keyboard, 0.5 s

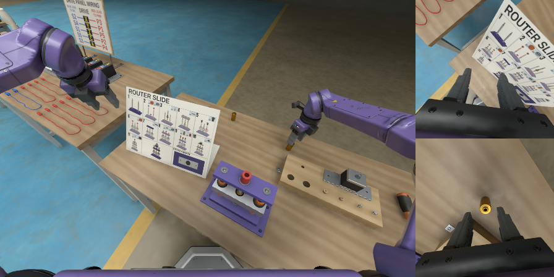R 398 557 461, 0 100 -1, 90 0 44, 46. L -331 322 418, -6 94 34, 98 0 18, 51. Base. Head 0 50. Camera 637, 0 77 64, 100 0 0

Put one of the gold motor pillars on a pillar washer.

R> a1 f13 w5
